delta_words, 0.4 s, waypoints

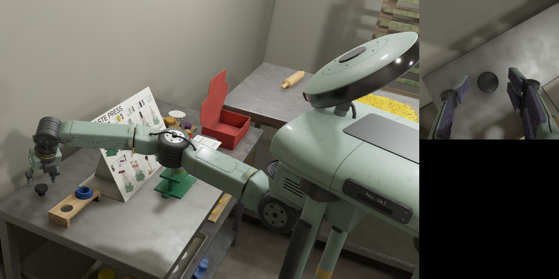R -456 806 1119, -26 91 33, 79 0 62, 62. Base. Camera 1654, 6 46 88, 99 -13 0

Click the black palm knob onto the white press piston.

R left 2 down 38 near 2 tipaway 0 B500500500
